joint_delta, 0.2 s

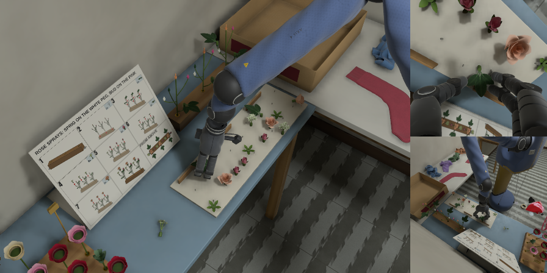R joints 15 115 -47 112 -45 4 40, 456 -812 39, 16 -8 -98, 45 89 0, 47, tips 0 -35 176, 15 36 178, -15 33 178. Torso joints 623. Base. Camera 730 -60 1183, -22 -58 -78, -94 35 0

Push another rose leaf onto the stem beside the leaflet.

R497502498496506508463498t500501500i500498500m500500500 B500500500
